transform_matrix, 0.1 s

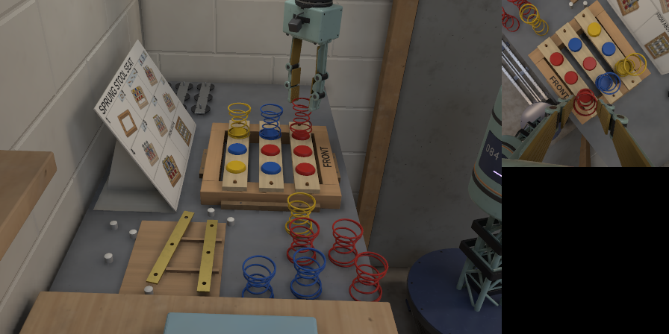R 661 -169 1018, 2 3 -100, 46 -89 -1, 59. Base. Camera 1137 931 1575, -24 -80 -55, -96 28 2
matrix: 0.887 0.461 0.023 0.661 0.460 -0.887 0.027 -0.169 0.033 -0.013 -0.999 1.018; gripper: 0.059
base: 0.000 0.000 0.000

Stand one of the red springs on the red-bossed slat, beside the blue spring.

matrix: 0.887 0.461 0.025 0.661 0.461 -0.887 0.021 -0.168 0.032 -0.007 -0.999 1.013; gripper: 0.056
